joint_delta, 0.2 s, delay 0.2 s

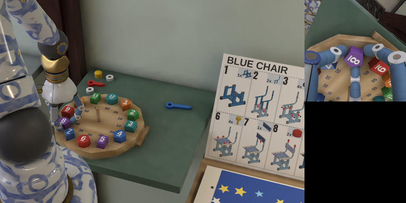R joints -48 34 -35 130 45 28 -28, 388 105 39, 0 2 -100, 100 8 0, 32, tips 0 -24 147, 21 12 147, -21 12 146. Torso joints 542. Base. Camera -544 -453 935, 75 24 -62, 30 -95 0

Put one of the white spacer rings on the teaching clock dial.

R497497497500496502503507t500496500i502502500m498502500 B500500500
